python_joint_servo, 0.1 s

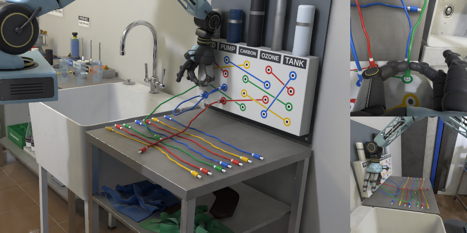R joints -21 56 0 72 11 49 -93, 833 331 991, 0 15 -99, -29 95 14, 0, tips 0 -12 159, 30 94 176, 0 10 162, -30 94 176. Torso joints 632. Base. Camera -33 -1335 1436, 40 87 -30, 91 -40 5
arm.servo_j([-0.363, 0.975, -0.004, 1.265, 0.186, 0.858, -1.623])
arm.gripper.move(0.000)
arm.move_thumb(0.000, -0.012, 0.159)
arm.move_index(0.030, 0.094, 0.176)
arm.move_middle(0.000, 0.010, 0.162)
arm.move_ring(-0.030, 0.094, 0.176)
torso.move(0.632)
base.move(0.000, 0.000, 0.000)

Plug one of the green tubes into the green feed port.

arm.servo_j([-0.363, 0.966, -0.004, 1.262, 0.184, 0.865, -1.621])
arm.move_thumb(0.000, 0.011, 0.142)
arm.move_index(0.030, 0.094, 0.177)
arm.move_middle(0.000, -0.024, 0.134)
